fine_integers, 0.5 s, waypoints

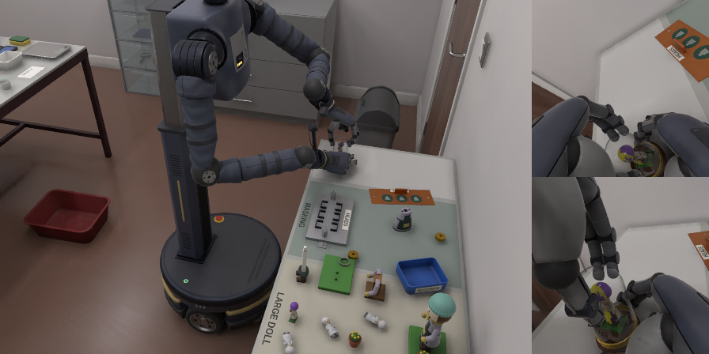R 463 48 17, -2 77 -64, 99 8 6, 49, tips 15 12 124, 24 75 125, 7 77 125, -10 43 56, -22 42 51. L 461 49 90, 0 -1 -100, -95 -31 0, 43, tips 16 -17 125, 24 -74 126, 6 -75 126, -10 -43 56, -22 -42 51. Base. Camera 584 -1325 986, -22 76 -61, 96 28 0
46318,4787,1688,-16093,-17948,-8189,4870,1513,1220,12436,2403,7473,12508,748,7708,12510,-990,4300,5621,-2176,4169,5112,46144,4889,9047,25418,-18385,77,4254,1640,-1681,12453,2390,-7397,12558,632,-7473,12572,-974,-4293,5608,-2167,-4160,5071,0,0,0

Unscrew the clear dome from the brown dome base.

46286,4663,1369,-16138,-17908,-8084,3427,1500,3398,12135,2287,6602,12419,642,6531,12325,-1001,4325,5612,-2139,4169,5106,46203,4717,9209,22628,-21766,16,5169,1621,-1140,12470,2382,-7874,12578,680,-8021,12614,-995,-4237,5571,-2098,-4077,5145,0,0,-2
